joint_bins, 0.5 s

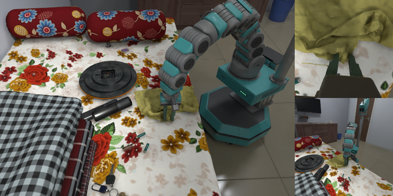R joints 9 13 -16 15 25 25 124, 644 124 13, 0 0 -100, -89 46 0, 21. Torso joints 211. Camera 1035 641 771, -34 -62 -70, -87 49 -1

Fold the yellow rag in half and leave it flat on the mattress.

128 128 128 128 128 128 128 60 128
